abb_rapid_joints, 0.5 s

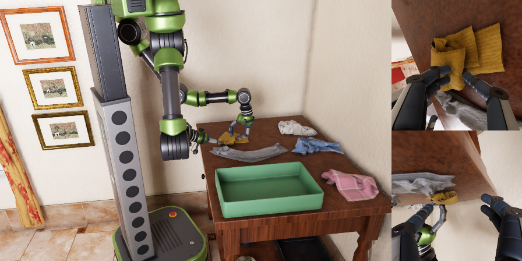R joints -66 -38 117 -67 -75 -18, 327 -63 823, 69 45 -56, -55 84 0, 90, tips 0 -54 145, 12 53 147, -12 53 147. L joints -35 26 68 3 -83 164, 497 -54 804, -30 37 -88, 56 -68 -48, 23, tips 0 20 145, 12 -19 147, -12 -19 147. Torso joints 629. Base. Camera -327 -1252 1542, 39 81 -43, 89 -46 -5
T_ROB_R: MoveAbsJ [-66.2,-37.9,116.6,-66.8,-74.7,-18.0], vmax, fine, tool0;
T_ROB_R: g_MoveTo 89.6;
T_ROB_R: Set_thumb [0.0,-53.6,145.4];
T_ROB_R: Set_index [11.5,53.1,146.8];
T_ROB_R: Set_middle [-11.5,53.1,146.7];
T_ROB_L: MoveAbsJ [-34.8,25.6,68.4,3.1,-82.7,164.1], vmax, fine, tool0;
T_ROB_L: g_MoveTo 22.5;
T_ROB_L: Set_thumb [0.0,20.5,145.3];
T_ROB_L: Set_index [11.5,-19.3,146.8];
T_ROB_L: Set_middle [-11.5,-18.9,146.6];
Set_torso [628.9];
Set_base [0.0,0.0,0.0];

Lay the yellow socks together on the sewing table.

T_ROB_R: g_MoveTo 90.1;
T_ROB_R: Set_thumb [0.0,-53.9,145.4];
T_ROB_R: Set_index [11.5,53.5,146.7];
T_ROB_R: Set_middle [-11.5,53.4,146.6];
T_ROB_L: MoveAbsJ [-32.3,13.6,90.4,9.8,-73.7,161.5], vmax, fine, tool0;
T_ROB_L: g_MoveTo 29.0;
T_ROB_L: Set_thumb [0.0,23.5,145.4];
T_ROB_L: Set_index [11.5,-22.4,146.8];
T_ROB_L: Set_middle [-11.5,-22.9,146.6];
